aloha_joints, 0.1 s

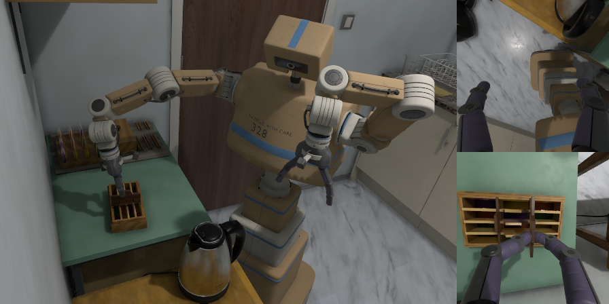R joints 110 8 145 52 66 46 161, 492 -352 113, -9 19 -98, 61 78 10, 0, tips 0 -8 145, 0 7 146. L joints 146 23 -112 101 -84 48 -108, 352 209 339, 0 0 -100, 0 -100 0, 126, tips 0 75 146, 0 -74 147. Torso joints 434. Base. Camera 1147 415 937, -73 -42 -54, -55 83 10
[2.552, 0.397, -1.947, 1.767, -1.460, 0.839, -1.894, 1.00, 0.000, 0.075, 0.146, 0.000, -0.074, 0.147, 1.914, 0.135, 2.535, 0.903, 1.151, 0.810, 2.814, 0.00, 0.000, -0.008, 0.145, 0.000, 0.007, 0.146, 0.434, 0.000, 0.000, 0.000]

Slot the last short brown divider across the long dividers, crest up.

[2.552, 0.398, -1.947, 1.767, -1.460, 0.838, -1.894, 1.00, 0.000, 0.075, 0.146, 0.000, -0.074, 0.147, 1.922, 0.094, 2.497, 0.939, 1.146, 0.781, 2.805, 0.00, 0.000, 0.013, 0.133, 0.000, -0.025, 0.126, 0.434, 0.000, 0.000, 0.000]
